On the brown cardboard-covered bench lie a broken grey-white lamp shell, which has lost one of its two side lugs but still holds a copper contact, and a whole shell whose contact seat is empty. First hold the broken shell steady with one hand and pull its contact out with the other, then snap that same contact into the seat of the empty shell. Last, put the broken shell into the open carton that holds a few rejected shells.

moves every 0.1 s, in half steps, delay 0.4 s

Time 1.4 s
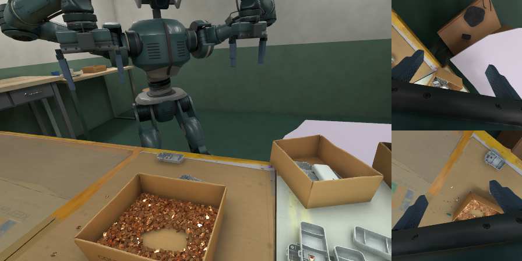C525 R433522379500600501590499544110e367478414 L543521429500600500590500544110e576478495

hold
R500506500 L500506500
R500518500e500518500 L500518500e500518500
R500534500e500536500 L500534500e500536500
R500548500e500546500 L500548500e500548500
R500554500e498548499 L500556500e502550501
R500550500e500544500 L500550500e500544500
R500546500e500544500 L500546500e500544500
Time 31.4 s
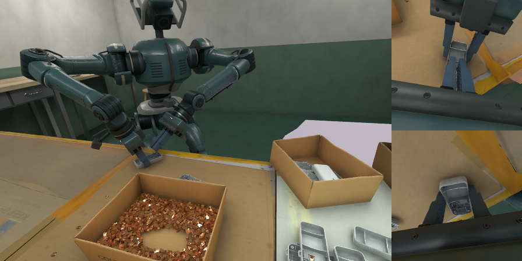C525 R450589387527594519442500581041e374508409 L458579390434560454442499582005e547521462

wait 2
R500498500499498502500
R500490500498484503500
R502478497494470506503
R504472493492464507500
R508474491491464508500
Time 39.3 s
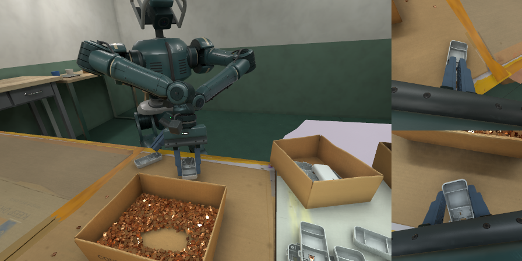C525 R489582360502596473400501496040e422506404 L458579390434560454442499582005e547521462

R486502522500538500500e504486505
R484502521500538500500
R486504522501538498500
R485504519501538498500
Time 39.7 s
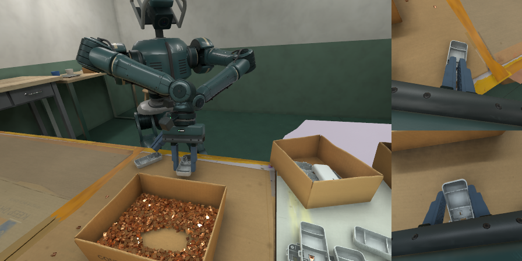C525 R485582364494596474403501524040e422504404 L458579390434560454442499582005e547521462

R486506517502538501500
R487508518502538501500
R489508519500538500500
R490510522500540500500
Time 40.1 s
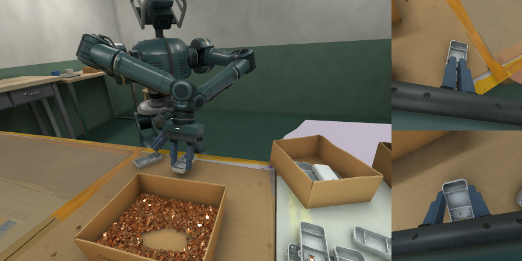C525 R482582369488596476413501549040e423501405 L458579390434560454442499582005e547521462

R493512524497538501500
R497522526497528501500
R499530527495514502500
R501528523
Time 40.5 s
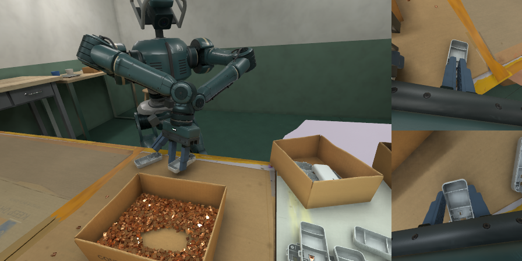C525 R479584371482597482429500570040e423502405 L458580391435559452441499580005e547520462

R505518516491502504510
hold
R508512511
hold
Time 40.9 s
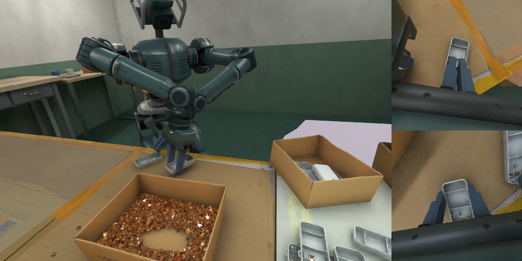C525 R476586373480597488440498580040e422504404 L459581391434558452440497580005e548520462

hold
hold
R508510511492502502500
R508510509498504492500
R508512509505504482500
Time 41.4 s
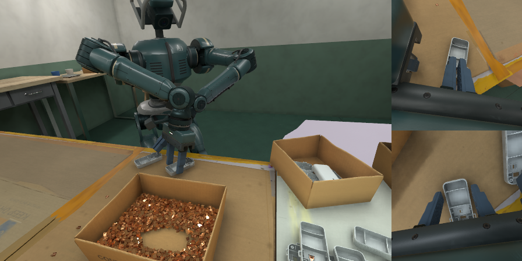C525 R476587374480597488440498580050e422504404 L459581391434558452440497580005e548521462

R505512507510502478500
R504512505511502476500
R503508502511502476500
R500502500514500476500
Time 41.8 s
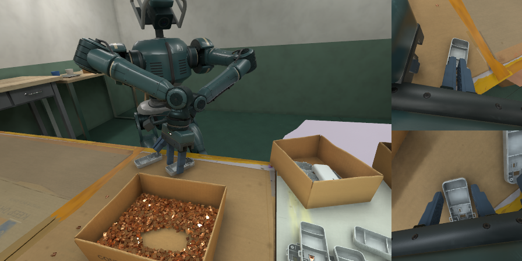C525 R477587374486599491441498581050e420504404 L459580391434558453440498580005e548521462

R500498500516500475500
R498498499519500474500
R499498497519500474500
R500498500516500475500 L504500500
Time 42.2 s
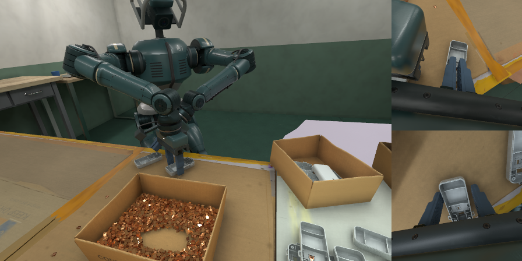C525 R477589375503600502441500581050e412508402 L458579390434560454442499582005e547521462

R500498500510500483500 L518492501
R500500500504500493460 L532484500
R500500500501500498460 L547488499
R500500500500500500460 L551498499
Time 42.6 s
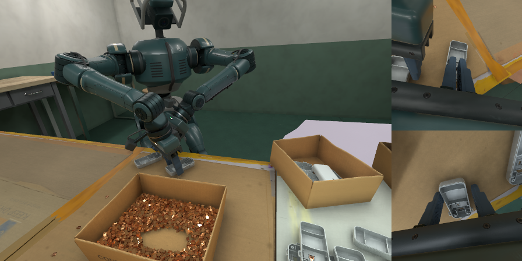C525 R477588375521597515441500581050e403512401 L458579390434560454442499582005e547521462

R500500500500500500460 L551504499
R500502500 L551506499500498500500
R496512503 L551508499
R493524505 L551508499
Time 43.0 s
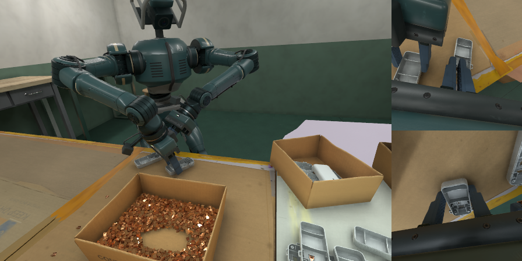C525 R477588375527595518441501581041e400515402 L465577390435560454442499581005e552522465

R491536508 L547506499
R487546511 L539504497
R487548511 L523504497
hold
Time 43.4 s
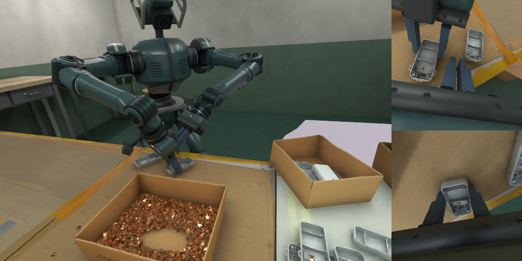C525 R477588375527595518441501581040e400515402 L476578390435560454441499581005e558526470

hold
hold
hold
hold
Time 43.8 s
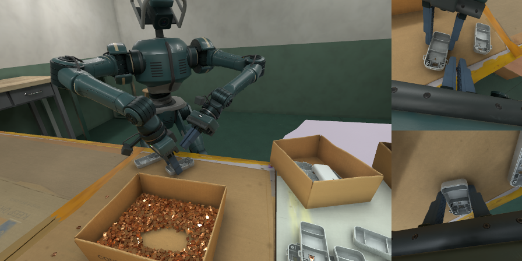C525 R477588375529594517442503581040e399515402 L483579390435560453441499581005e562529474

L497500496
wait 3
L503506483
L505508466
L505510459500502500500
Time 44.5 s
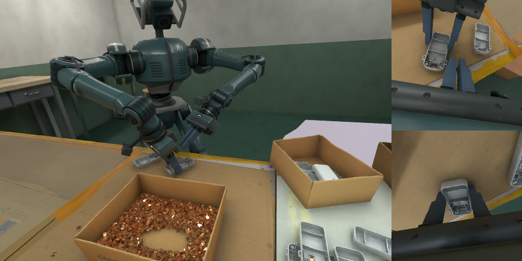C525 R477588375530594517442504581040e399515402 L482579390435560453441499581005e562529474

L506510460
L506512460
L505510462
L501512473
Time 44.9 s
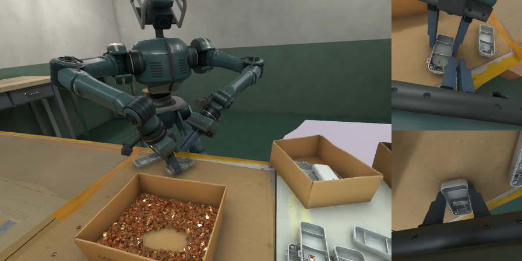C525 R477588375530594517442504581040e399515402 L483580386435560454441499581005e560530473

L499514486
L497516494
L497516496
L497516496
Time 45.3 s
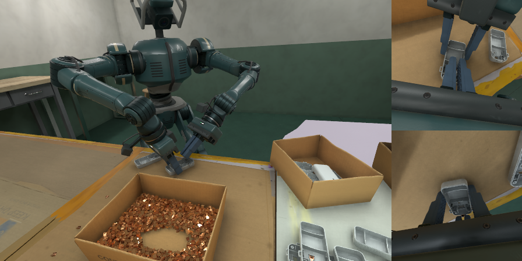C525 R477588375530594517442504581040e399515402 L484581379435560454442499582005e555535469

L497516496
L497512496
hold
hold
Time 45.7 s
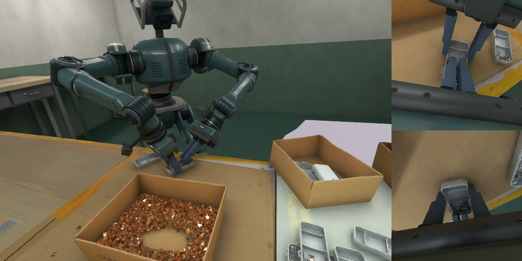C525 R477588375530594517442504581040e399515402 L483584378435560454442500581005e553536468

hold
L500506496
L501508494
L504508493
L507506492
L509504489500500500500
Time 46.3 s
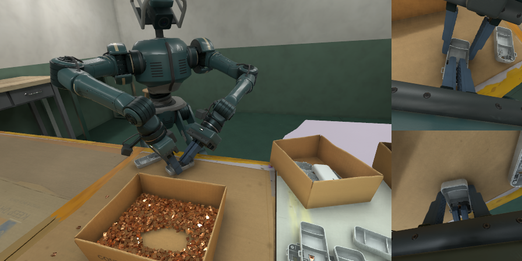C525 R477588375530594517442504581040e399515402 L483586378435560454442500581005e552538468

L511502488
L511502488
hold
hold
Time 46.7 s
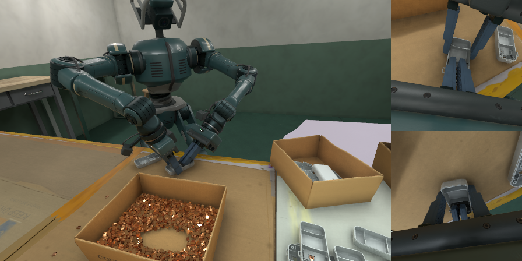C525 R477588375530594517442504581040e399515402 L483586377434560455443499582005e551539468

L511508488
L512512491
L512518491
L513522493
hold
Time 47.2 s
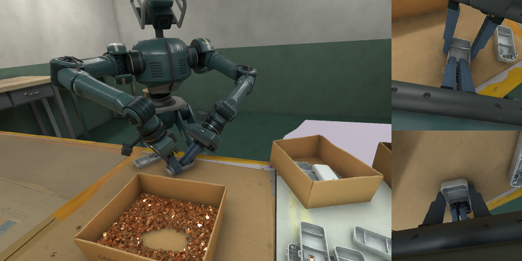C525 R477588375530594517442504582040e399515402 L483586377433560456443498582005e551539468

L513520493
L513520493
hold
hold
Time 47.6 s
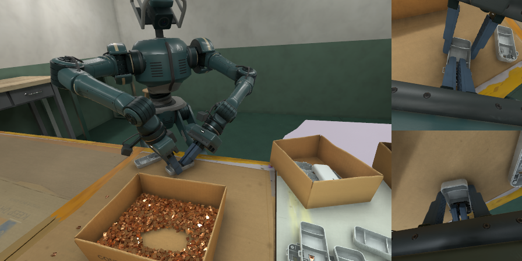C525 R477588375530594517442504582040e399515402 L483587377433559455443499582005e551540468

L515522494
L514524496
L515526497
hold
L515524497
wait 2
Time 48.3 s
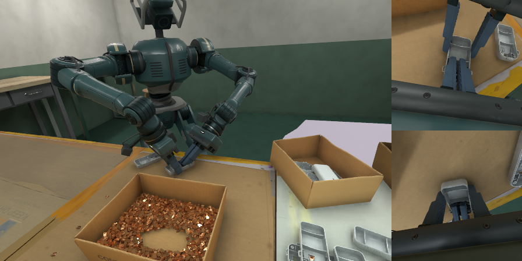C525 R477588375530594517442504582040e399515402 L483588378433559455443499582005e551541468

L514520496503498495510
L513518493503498495506
L511516492501498494500
L513512489499496493500
L514508487492496489500
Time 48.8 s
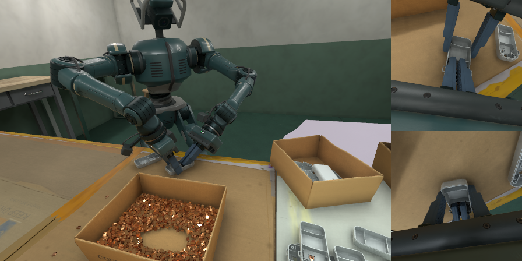C525 R477588375530594517442504582040e399515402 L483588378433558454443499582005e551541469

L515506486486496488500
L515506486487496490500
hold
hold
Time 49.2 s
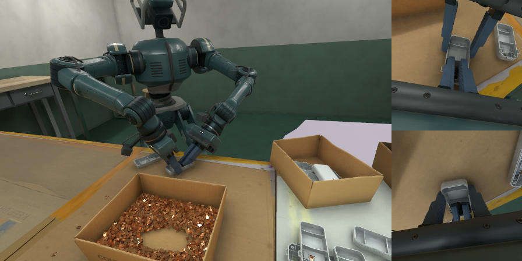C525 R477588375530594516442504582040e399515402 L483588378434559454443501582009e551540469

L514500483
L513494482
L514490480497496496500
L512486479
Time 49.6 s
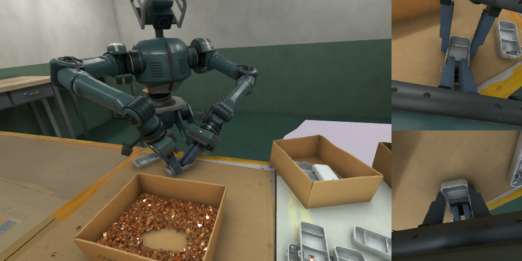C525 R477588375530594516442504582040e399515402 L483588378436559451444508582009e552539469

R487546511504496509500 L512484479
L510480478
hold
R486546513
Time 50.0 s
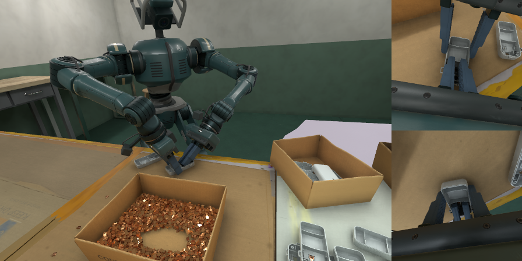C525 R477588375530594516443504582040e398515402 L482587378437560452444507583009e552538468

hold
hold
L509482484498496503504
L509482489503496506504
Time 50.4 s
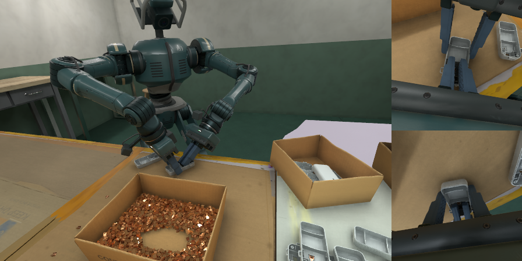C525 R477589375530594517444503583040e399515402 L482587377437561452444507583009e552537468

L508482491504496509500
L508484493504496509500
L508484493502496505497
hold
L501502498498500499504
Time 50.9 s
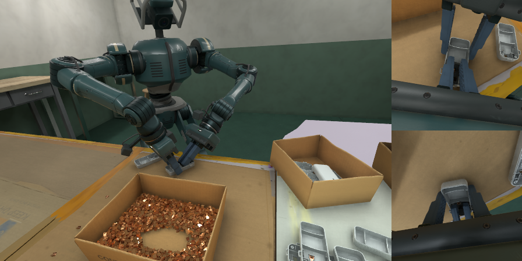C525 R477589375530594517444503583040e399515402 L482587377436562454444503583011e551537467

hold
hold
hold
hold
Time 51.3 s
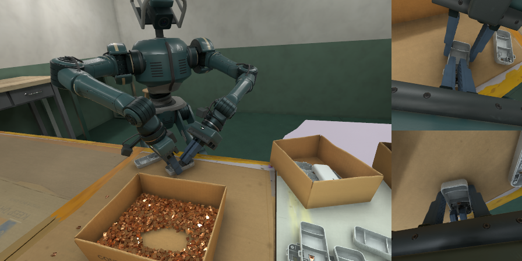C525 R477589375530594517442503582040e399515402 L483584377434560455442498582006e552537468

hold
hold
L502506497
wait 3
L500504500506500494490e498480492
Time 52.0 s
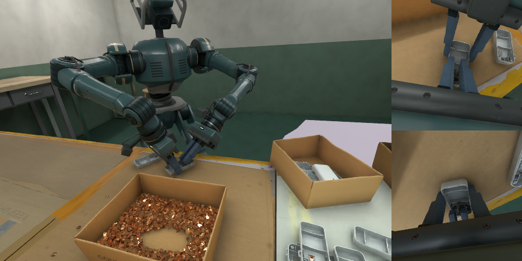C525 R477589375530594517442503582040e399515402 L483584377434560454442500582010e552537468

L499506502510500487500
L500508504512500484500
L501508503512500484500
L502510501513500485500
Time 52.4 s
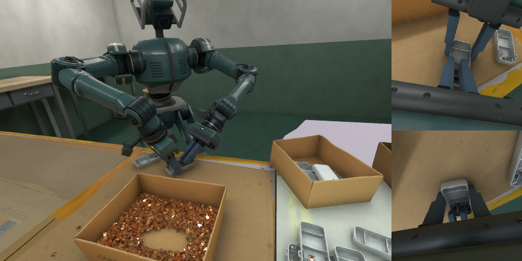C525 R477589375528594518442502582040e399515402 L484585377435560454442499582010e552538468

L499512497513500485500
L499510497512500484500
L499510497511500485500
L501506498508500491500
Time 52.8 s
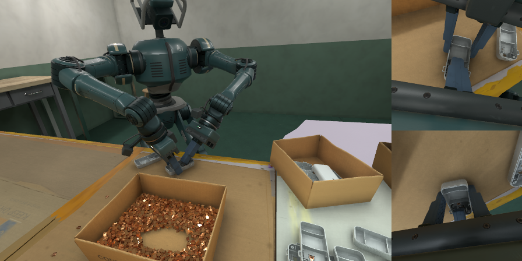C525 R477589375528594518442502581040e399515402 L484585378442570459442499582000e550531465

hold
hold
hold
L499506497
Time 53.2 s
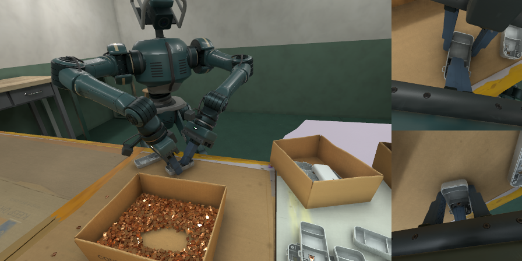C525 R477589375528594518442502581040e400515402 L483587378450579465442499581000e545527461

L499508497
L498508499
L498508499
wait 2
L500512500
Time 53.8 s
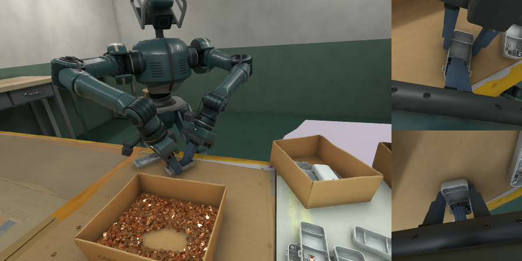C525 R477589375528594518442502581040e399515402 L484588378450580466442499581000e545526461

L499518502
L499522502
L499526502
L499528502
hold
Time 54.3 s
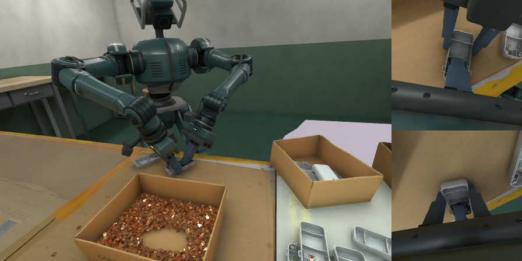C525 R477589375528594518442502581040e400516402 L483588378450579465442499581000e545527461

hold
L499518502
L500506500
L501496498
L501486498
L502476501497500505500
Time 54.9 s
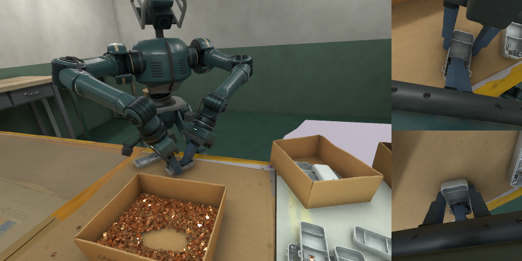C525 R477589375528594518442502581040e400516402 L483588378450579464442500581000e545527461

L504474509491500511500
R487544511 L507476513488500516500
L504476514488500516500
L499484522488500516500
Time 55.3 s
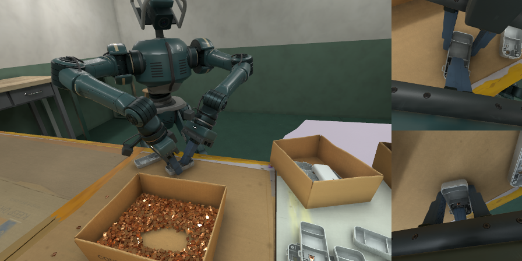C525 R477589375528594518442502581040e399516402 L483586378450579465442499582000e545526461

L493494528489500515500
L490500534491500516500
L491500532491500516500
L495500520494500510500
